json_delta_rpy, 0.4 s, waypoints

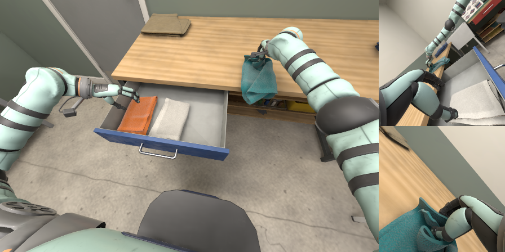R 830 -176 845, 30 1 -96, 96 0 30, 16, tips 13 23 104, 18 52 105, 4 52 104. L 455 312 872, 15 -30 -94, -42 84 -34, 53, tips 13 -6 105, 18 -72 105, 4 -72 105. Base. Head 12 46. Camera 206 17 1231, 47 14 -87, 19 -98 -5

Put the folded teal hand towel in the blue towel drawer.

{"right": {"position": {"x": 10.7, "y": -4.3, "z": 26.6}, "rotation": {"roll": -0.2, "pitch": 1.0, "yaw": 0.0}, "thumb": {"thumb_x": -0.4, "thumb_y": 0.2, "thumb_z": -0.1}, "index": {"index_x": 0.1, "index_y": -0.2, "index_z": -0.1}, "middle": {"middle_x": 0.0, "middle_y": 0.2, "middle_z": -0.7}}, "left": {"position": {"x": 0.0, "y": 0.2, "z": -0.1}, "thumb": {"thumb_x": 0.1, "thumb_y": 0.2, "thumb_z": 0.0}, "index": {"index_x": 0.0, "index_y": -0.2, "index_z": 0.0}, "middle": {"middle_x": 0.0, "middle_y": -0.1, "middle_z": 0.0}}, "base": {"forward": -0.1, "left": -0.1, "turn_left": 0.0}}
